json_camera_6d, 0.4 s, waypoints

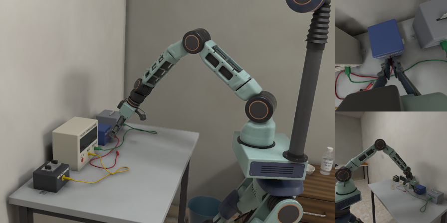R -259 104 1796, -53 77 36, 23 -29 93, 10. Base. Camera 727, 6 -95 -31
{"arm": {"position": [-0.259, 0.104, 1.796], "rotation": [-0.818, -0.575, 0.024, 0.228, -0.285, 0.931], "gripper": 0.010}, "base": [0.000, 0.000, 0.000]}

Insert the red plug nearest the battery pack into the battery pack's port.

{"arm": {"position": [-0.274, 0.102, 1.797], "rotation": [-0.799, -0.601, 0.011, 0.230, -0.288, 0.929], "gripper": 0.000}, "base": [0.000, 0.000, 0.000]}
